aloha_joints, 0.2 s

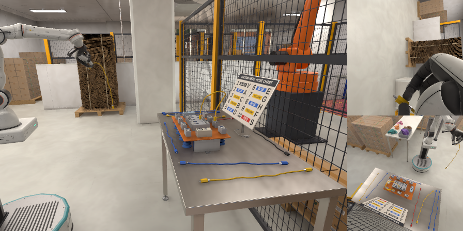R joints -12 3 92 -104 -82 68, 582 288 1288, 57 34 -75, -51 86 0, 0, tips 25 52 155, 26 80 156, 9 65 89, -14 61 79, -31 60 72. Torso joints 552. Base. Camera 686 -1471 1368, 29 91 -28, 95 -31 -1
[-0.202, 0.044, 1.608, -1.816, -1.438, 1.183, 0.00, 0.025, 0.052, 0.155, 0.026, 0.080, 0.156, 0.009, 0.065, 0.089, -0.014, 0.061, 0.079, -0.031, 0.060, 0.072, 0.552, 0.000, 0.000, 0.000]

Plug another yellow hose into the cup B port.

[-0.202, 0.043, 1.624, -1.816, -1.425, 1.164, 0.00, 0.028, 0.064, 0.148, 0.027, 0.072, 0.152, 0.009, 0.065, 0.089, -0.014, 0.061, 0.079, -0.031, 0.060, 0.071, 0.576, 0.000, 0.000, 0.000]
